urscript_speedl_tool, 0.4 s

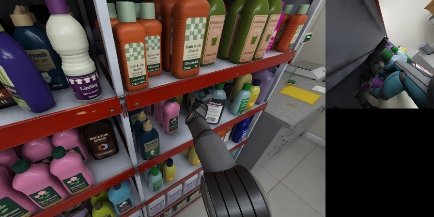R 183 322 599, -25 -11 96, 97 3 25, 24, tips 14 20 105, 20 56 105, 5 57 106. Base. Head 23 36. Camera 1573, 0 59 80, 100 0 0

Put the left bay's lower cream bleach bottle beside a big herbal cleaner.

speedl(in_tool([-0.010, 0.000, -0.001, 0.00, 0.00, 0.00]), a=5)
rq_move(224)
set_thumb([0.000, 0.000, 0.000])
set_index([0.000, 0.000, 0.000])
set_middle([0.000, 0.000, 0.000])
set_base([0.000, 0.000, 0.000])
set_head([0.00, 0.00])
